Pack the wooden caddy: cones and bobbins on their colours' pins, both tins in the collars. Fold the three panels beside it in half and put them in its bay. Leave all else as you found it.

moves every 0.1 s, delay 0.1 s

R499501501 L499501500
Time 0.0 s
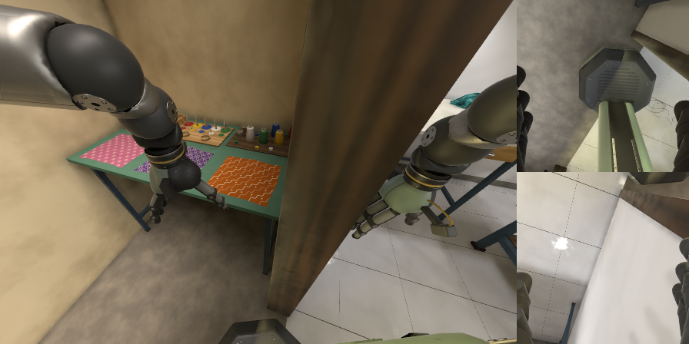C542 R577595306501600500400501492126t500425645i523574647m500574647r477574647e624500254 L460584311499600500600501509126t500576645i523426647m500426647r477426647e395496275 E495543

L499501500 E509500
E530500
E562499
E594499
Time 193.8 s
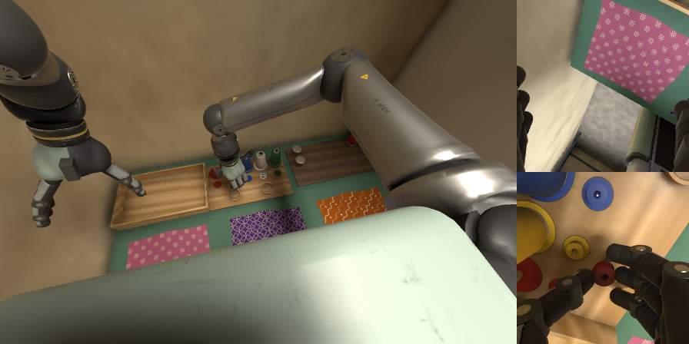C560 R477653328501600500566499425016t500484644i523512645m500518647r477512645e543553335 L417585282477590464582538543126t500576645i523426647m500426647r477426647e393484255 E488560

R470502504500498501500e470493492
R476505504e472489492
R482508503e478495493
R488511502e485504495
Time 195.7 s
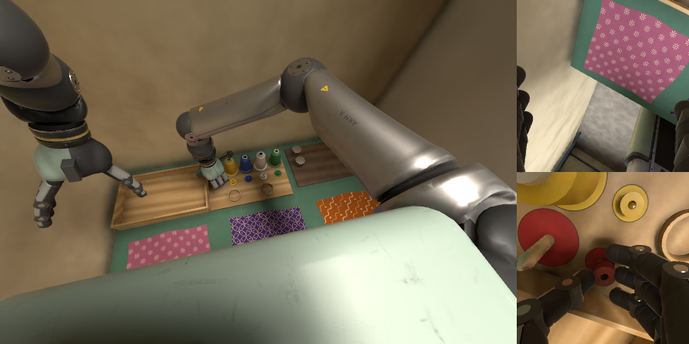C560 R460659331500600501567500426016t500484644i523512645m500518647r477512645e525554330 L417585282477590464582538543126t500576645i523426647m500426647r477426647e393485256 E488560

R497502500
R497502500
R499503500
R501504499
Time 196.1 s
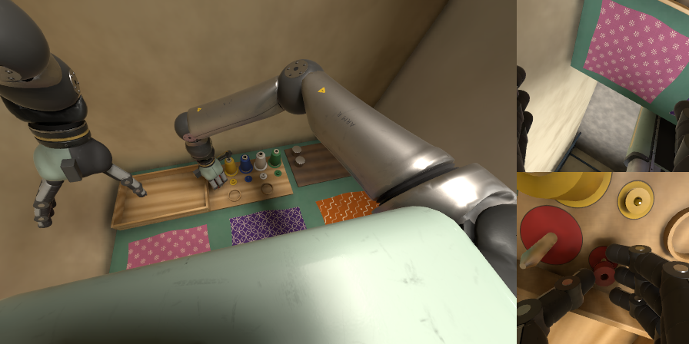C560 R458660332500600501567500426016t500484644i523512645m500518647r477512645e523554329 L417585282477590464582538543126t500576645i523426647m500426647r477426647e393485256 E488560

R501504499
R501504499
R501504499
R501503499
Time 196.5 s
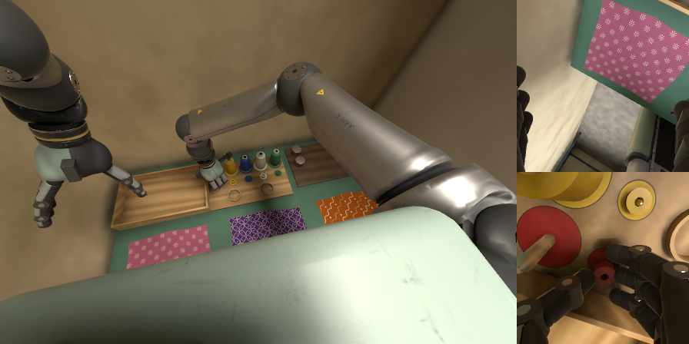C560 R458661331500600501567500426016t500484644i523512645m500518647r477512645e523555329 L417585282477590464582538543126t500576645i523426647m500426647r477426647e393484256 E488560

R501503500
R501503500
R501503499
R501504499
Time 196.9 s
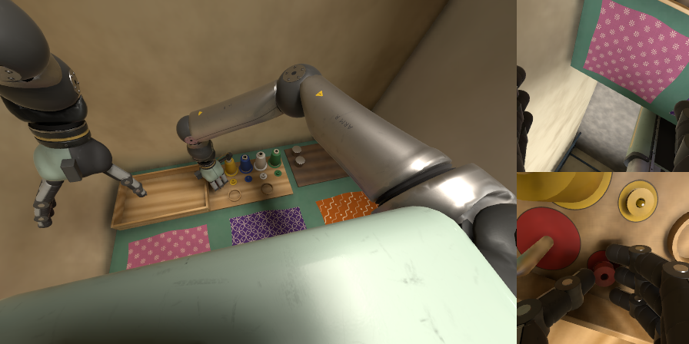C560 R458663331500600501567500426016t500484644i523512645m500518647r477512645e523556329 L417585282477590464582538543126t500576645i523426647m500426647r477426647e393485256 E488560

R501504500
R501504500
R501504499
R501504499
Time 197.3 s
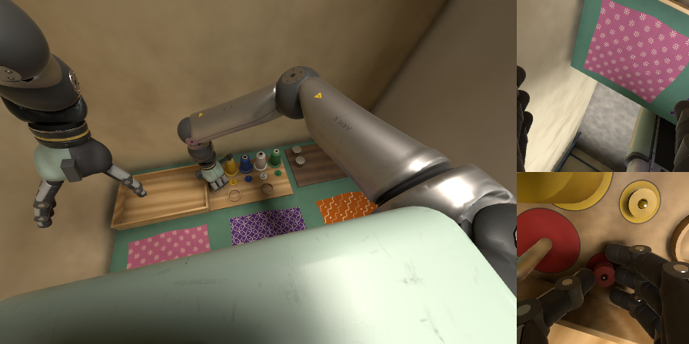C560 R458664332500600501567500426016t500484644i523512645m500517647r477512645e523557329 L417585282477590464582538543126t500576645i523426647m500426647r477426647e393484256 E488560

R501503499
R501503499
R501503499
R501503500
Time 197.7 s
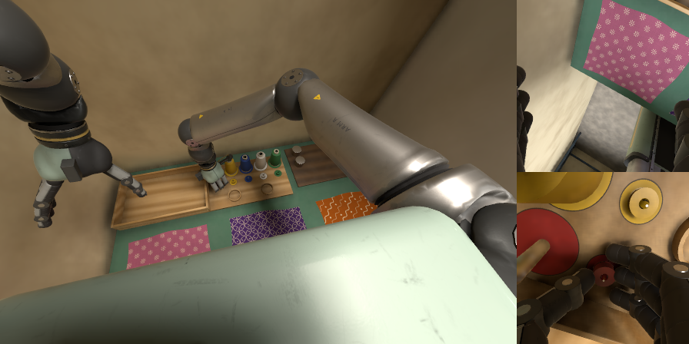C560 R458665331500600501567500426016t500484644i523512645m500517647r477512645e522558328 L417585282477590464582538543126t500576645i523426647m500426647r477426647e393485256 E488560

hold
hold
Rt500503499m500494498
Rt500501500m500499500
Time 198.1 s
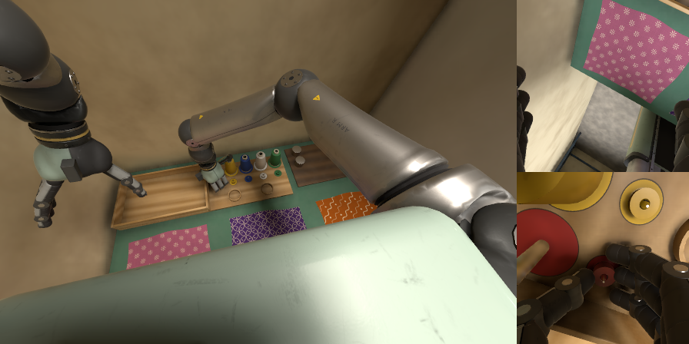C560 R458666332500600501567500426016t500484644i523512645m500517646r477512645e522558328 L417585282477590464582538543126t500576645i523426647m500426647r477426647e393485256 E488560

Rt500499500i500501500m500501500r500501500
hold
Rt500499500i500502500m500501500r500502500
Rt500499500i500502500m500502500r500502500
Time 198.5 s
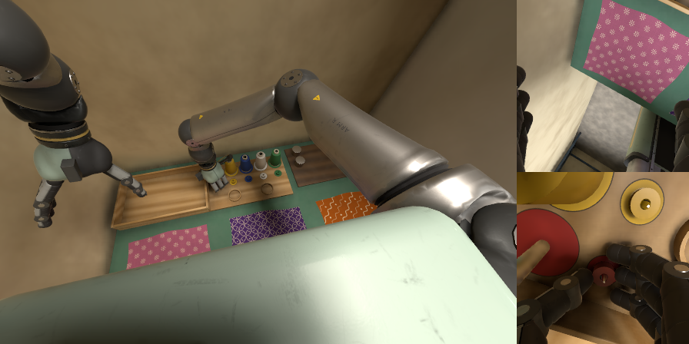C560 R458666332500600501567500426018t500482644i523512645m500518646r477513645e522558328 L417585282477590464582538543126t500576645i523426647m500426647r477426647e393485256 E488560

R501501499t500496499i500505500m500505500r500505500
Rt500495499m500506500
Rt500496500m500506501
Rt500498500m500505501
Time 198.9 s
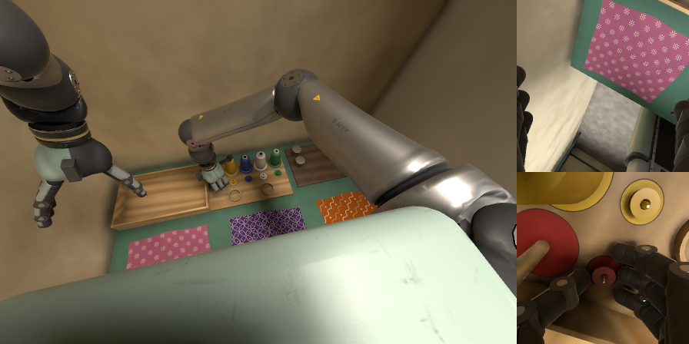C560 R458666331500600501567500426025t500479644i523517645m500522646r477517645e522558328 L417585282477590464582538543126t500576645i523426647m500426647r477426647e393485256 E488560

R501499499
R501495499t500501500m500504501
R501488500t500500501i500502500m500501500r500502500
R501479499t500499501i500503501m500497500r500503501
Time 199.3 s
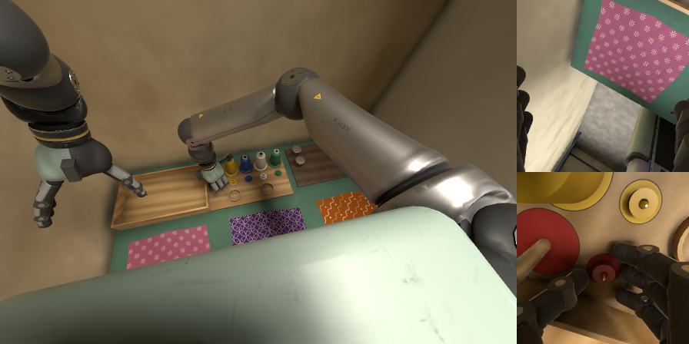C560 R458664331500600501567500426030t500478644i523518645m500525647r477518645e523558329 L417585282477590464582538543126t500576645i523426647m500426647r477426647e393484256 E488560

R501471499i500503501r500503501
R501462499i500503501
R503457500t500499500r500502500e507467503
R511460503500502500500e512463503
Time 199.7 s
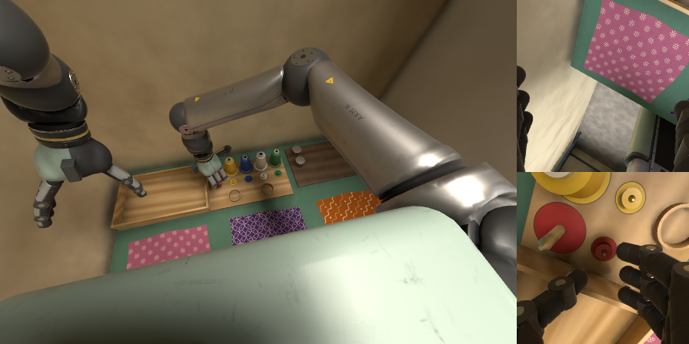C560 R458650331500600501567501426028t500477645i523521646m500523647r477521646e525550330 L417585282477590464582538543126t500576645i523426647m500426647r477426647e393485256 E488560

R518468505500505500500r500501500e520470505
R523484506499512500500e522487506
R526495508499517500500
R531500510500518501500
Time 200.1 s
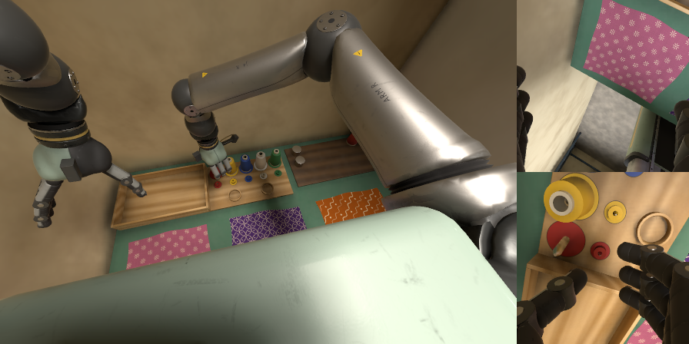C560 R466638334500600501557501418028t500476645i523522646m500522647r477522646e532538332 L417585282477590464582538543126t500576645i523426647m500426647r477426647e393484256 E488560

R535501511500519501500
R537501511500519500500e533494505
R537501511500518500500t500497500i500504500m500503500r500503500e530487502
R536500511501518500500t500493500i500507500m500506500r500507500
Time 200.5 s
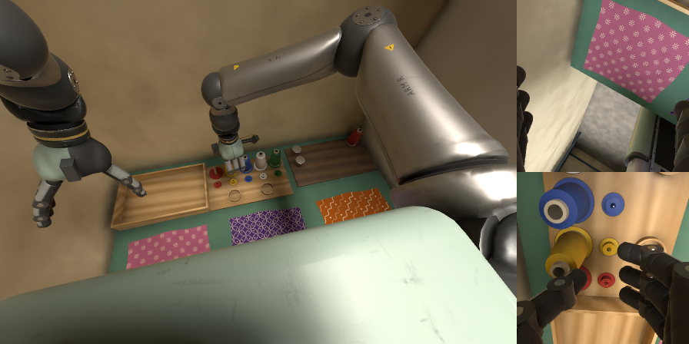C560 R481638339499600501532501405028t500476645i523522646m500522647r477522646e547538335 L417585282477590464582538543126t500576645i523426647m500426647r477426647e393484255 E488560

R536500511501518501500t500490500i500510500m500509500r500510500
R537501512500519501500t500490500i500510500m500510500r500510500
R536501512500519500500
R536500511500518500500
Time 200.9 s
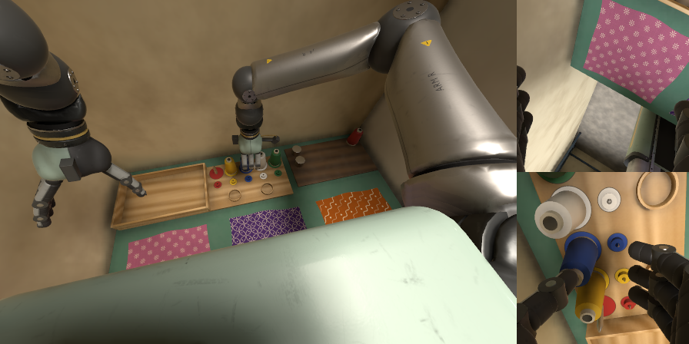C560 R497638345499600502503502400047t500467645i523532646m500532647r477532646e563536336 L417585282477590464582538543126t500576645i523426647m500426647r477426647e393484255 E488560

R535500511500518501500
R535501511500518500500
R536501511501518500500t500499500e529499493
R537501511501519500500e530498492
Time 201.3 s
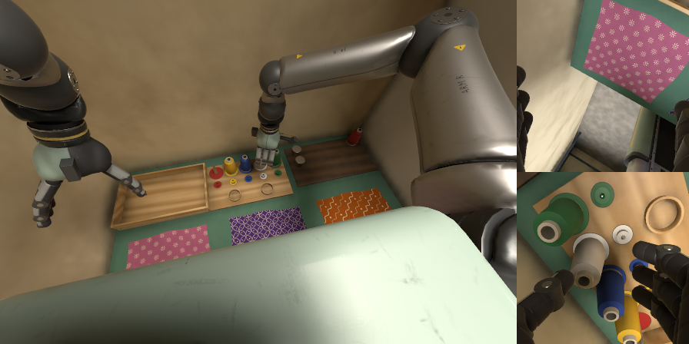C560 R512638350499600503476502403052t500465645i523534646m500534647r477534646e577538334 L417585282477590464582538543126t500576645i523426647m500426647r477426647e393484255 E488560

R535500511500518501500
R536501511500518501500
R536501511500519500500
R536500512501519500500
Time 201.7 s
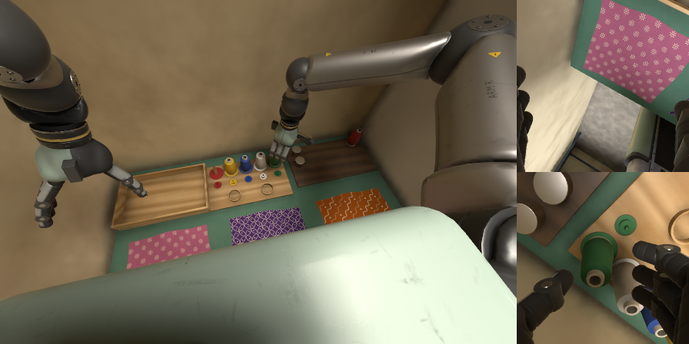C560 R528639355499600504450502414052t500464645i523534646m500534647r477534646e591539330 L417586282477590464582538543126t500576645i523426647m500426647r477426647e393485256 E488560

R536500512501518500500
R536500511500518500500
R535500511500519501500e521499487
R536501512501519501500
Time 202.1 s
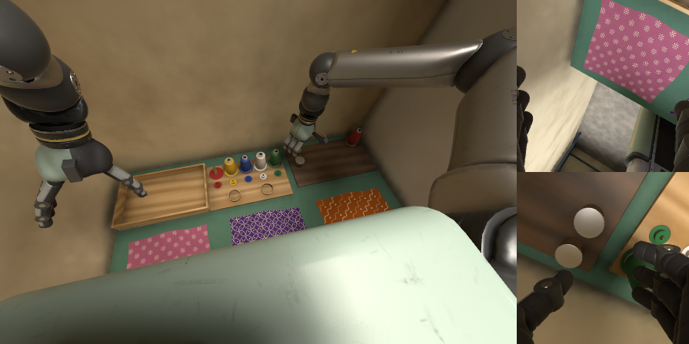C560 R544638360499600504427502431052t500464645i523534646m500534647r477534646e602540325 L417586282477590464582538543126t500576645i523426647m500426647r477426647e393485256 E488560

R536500511501518500500
R535500511500518500500
R536500511500519500500
R536501511501519500500
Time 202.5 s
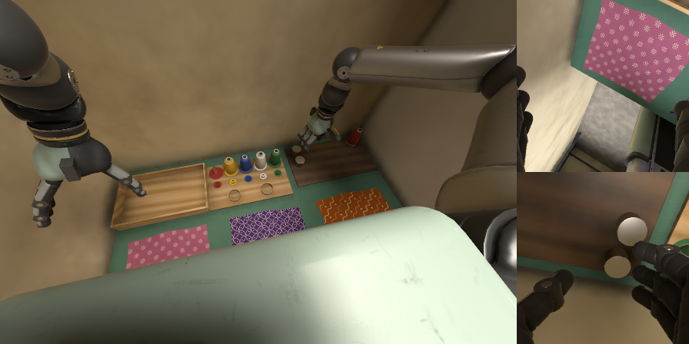C560 R559638366500600505411502455052t500464645i523534646m500534647r477534646e611540319 L417585282477590464582538543126t500576645i523426647m500426647r477426647e393484255 E488560

R536500511501519501500
R535500511501518501500
R535500511500518500500e509500492
R535501511500518500500e506498494
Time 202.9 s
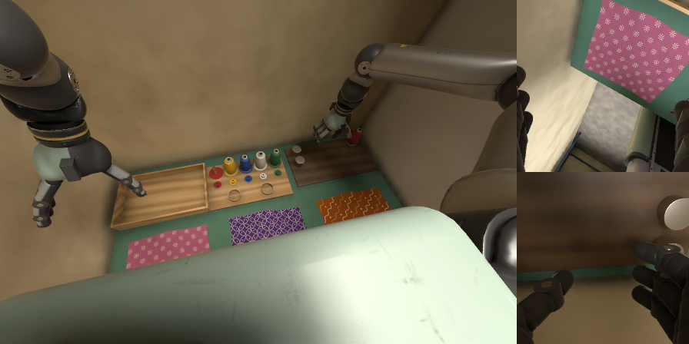C560 R575638371500600506402501482052t500464645i523534646m500534647r477534646e617542313 L417585282477590464582538543126t500576645i523426647m500426647r477426647e393484256 E488560

R535500512501518500500
R536500511501519500500
R536500511501519501500
R536501511501519501500
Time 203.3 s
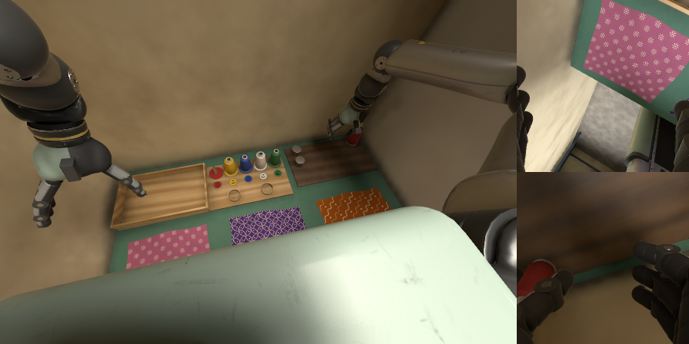C560 R591638376502600506401501510052t500464645i523534646m500534647r477534646e620542310 L417585282477590464582538543126t500576645i523426647m500426647r477426647e393484255 E488560

R532500510500518500500
R527500509500518500500
R525501509501516500500
R528503511501510500500
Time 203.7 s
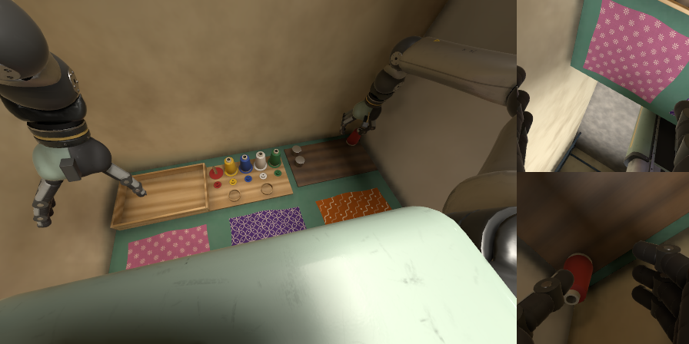C560 R604638381502600506407500537052t500464645i523534646m500534647r477534646e621544309 L417585282477590464582538543126t500576645i523426647m500426647r477426647e393484255 E488560

R530504514500505500500
R527505514
R521505512e490500510
R514504509501500499500
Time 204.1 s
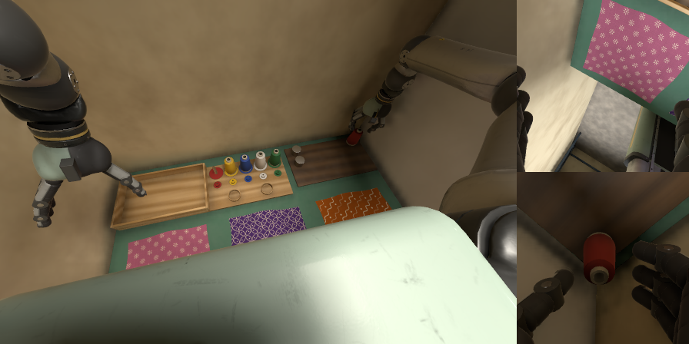C560 R617639387502600505410499544052t500464645i523534646m500534647r477534646e618546313 L417585282477590464582538543126t500576645i523426647m500426647r477426647e393484255 E488560

R508502505
R504501500
hold
hold
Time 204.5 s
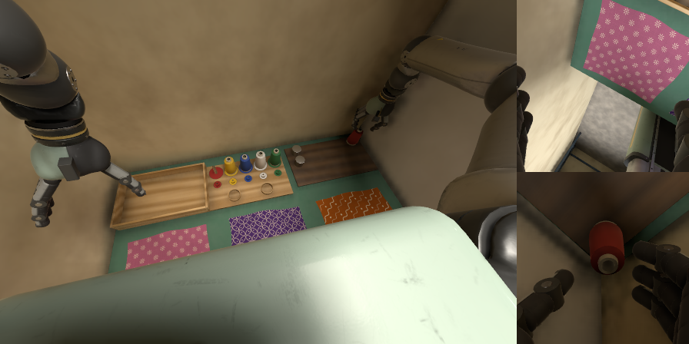C560 R620640389503600506410500544052t500464645i523534646m500534647r477534646e616545315 L417584282477590464582538543126t500576645i523426647m500426647r477426647e393484255 E488560

hold
hold
hold
R498500499
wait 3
